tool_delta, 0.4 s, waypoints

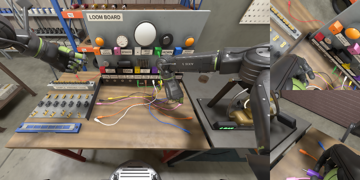R 238 438 343, 36 91 19, 17 14 -98, 1, tips 18 35 106, 18 56 108, 7 45 63, -10 43 56, -22 42 51. L -185 215 351, 89 42 19, 45 -71 -54, 10, tips 18 -29 106, 17 -65 108, 7 -44 74, -10 -40 66, -22 -39 59. Base. Head 0 47. Camera 532, 0 73 68, 100 0 0

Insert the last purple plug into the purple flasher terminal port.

R461478465522498473499t501509496i502491495m500500500r500500500l500500500 L500500500500500500501t500500500i500500500m500500500r500500500l500500500 B500500500 E501500
